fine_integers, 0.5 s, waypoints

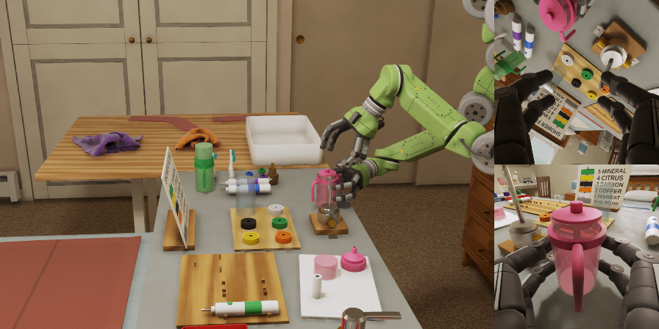R 472 -65 854, 69 71 -15, 72 -69 1, 53, tips 18 -34 146, 18 34 146, -18 34 146, -18 -34 146. L 452 34 997, 56 0 -83, -62 67 -41, 59, tips 18 37 147, 18 -38 147, -18 -37 147, -18 37 147. Base. Camera 407 1533 1517, 18 -92 -35, -98 -19 0
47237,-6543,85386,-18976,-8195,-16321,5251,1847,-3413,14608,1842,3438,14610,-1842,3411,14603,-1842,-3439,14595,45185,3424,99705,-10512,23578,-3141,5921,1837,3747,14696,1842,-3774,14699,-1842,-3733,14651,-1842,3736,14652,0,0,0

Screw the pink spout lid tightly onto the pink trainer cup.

47242,-6536,85331,-19014,-8209,-16297,3779,1841,-621,13711,1842,-584,13080,-1842,-652,12984,-1842,607,13007,42505,14860,99768,-22014,18327,-4051,5937,1837,3767,14698,1842,-3807,14702,-1842,-3764,14654,-1842,3766,14656,-3,-7,-1
